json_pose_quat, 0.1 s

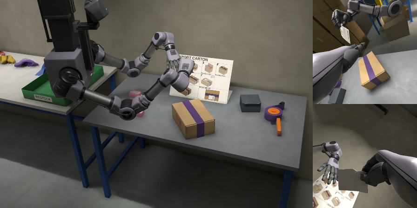R 645 28 1214, 15 83 -53, 9 52 85, 0, tips 15 42 123, 21 53 125, 5 52 125, -12 43 56, -28 40 51. L 548 254 1069, 6 -17 -98, -34 92 -18, 30, tips 56 -104 75, 30 -143 97, 5 -153 102, -20 -145 97, -44 -122 85. Base. Camera 697 -1653 2043, -12 84 -54, 99 10 -7
{"right": {"position": [0.645, 0.028, 1.214], "rotation": [0.045, 0.078, 0.871, 0.482], "gripper": 0.000, "thumb": [0.015, 0.042, 0.123], "index": [0.021, 0.053, 0.125], "middle": [0.005, 0.052, 0.125], "ring": [-0.012, 0.043, 0.056], "little": [-0.028, 0.040, 0.051]}, "left": {"position": [0.548, 0.254, 1.069], "rotation": [0.013, -0.173, 0.981, -0.088], "gripper": 0.030, "thumb": [0.056, -0.104, 0.075], "index": [0.030, -0.143, 0.097], "middle": [0.005, -0.153, 0.102], "ring": [-0.020, -0.145, 0.097], "little": [-0.044, -0.122, 0.085]}, "base": [0.000, 0.000, 0.000]}

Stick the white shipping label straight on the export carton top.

{"right": {"position": [0.646, 0.029, 1.215], "rotation": [0.045, 0.077, 0.871, 0.483], "thumb": [0.015, 0.050, 0.121], "index": [0.021, 0.049, 0.123], "middle": [0.005, 0.048, 0.123], "ring": [-0.012, 0.042, 0.056]}, "left": {"position": [0.549, 0.255, 1.069], "rotation": [0.014, -0.173, 0.981, -0.089], "index": [0.030, -0.143, 0.096]}, "base": [-0.003, 0.000, -0.013]}
